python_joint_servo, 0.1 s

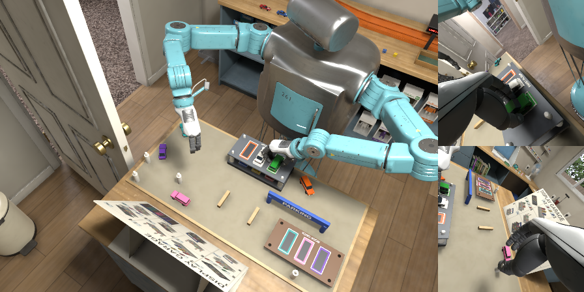R joints 106 50 -84 99 97 -63 -2, 542 -169 1051, 0 0 -100, 62 78 0, 34, tips 15 22 124, 21 71 125, 4 72 125. L joints 119 43 -116 129 96 -35 -4, 368 66 956, 1 0 -100, -10 99 0, 31, tips 15 -24 124, 21 -70 125, 4 -71 125. Torso joints 267. Base. Camera 1009 279 1910, -48 -35 -81, -62 79 2
right.servo_j([1.851, 0.869, -1.472, 1.730, 1.699, -1.102, -0.027])
right.gripper.move(0.034)
right.move_thumb(0.015, 0.022, 0.124)
right.move_index(0.021, 0.071, 0.125)
right.move_middle(0.004, 0.072, 0.125)
left.servo_j([2.083, 0.758, -2.023, 2.252, 1.683, -0.612, -0.071])
left.gripper.move(0.031)
left.move_thumb(0.015, -0.024, 0.124)
left.move_index(0.021, -0.070, 0.125)
left.move_middle(0.004, -0.071, 0.125)
torso.move(0.267)
base.move(0.000, 0.000, 0.000)

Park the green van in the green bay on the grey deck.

left.servo_j([2.104, 0.778, -1.969, 2.244, 1.793, -0.669, -0.160])
left.gripper.move(0.037)
left.move_thumb(0.015, -0.021, 0.124)
left.move_index(0.021, -0.072, 0.125)
left.move_middle(0.004, -0.074, 0.125)
